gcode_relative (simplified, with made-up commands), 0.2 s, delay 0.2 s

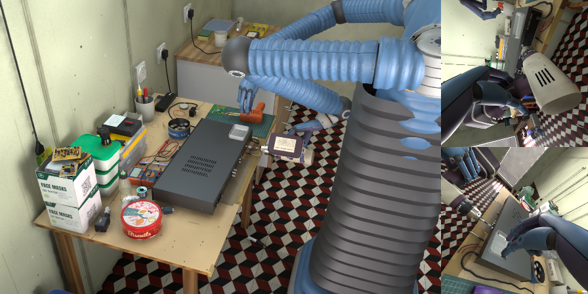R 573 -123 165, 3 15 -99, 18 97 15, 20, tips 15 24 145, 23 59 142, 6 59 142, -9 32 71. L 341 56 114, 9 57 -82, -99 0 -12, 35, tips 11 -16 146, 22 -70 142, 6 -62 142, -9 -69 138. Camera 235 1358 1071, 24 -78 -59, -95 -31 3

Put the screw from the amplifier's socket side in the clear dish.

T1 G91 G1 X3.7 Y2.4 Z-20.8 A1.8 B-1.9 C1.8 S20.4
T2 G91 G1 X0.0 Y0.0 Z0.0 A0.0 B0.0 C0.0 S20.1
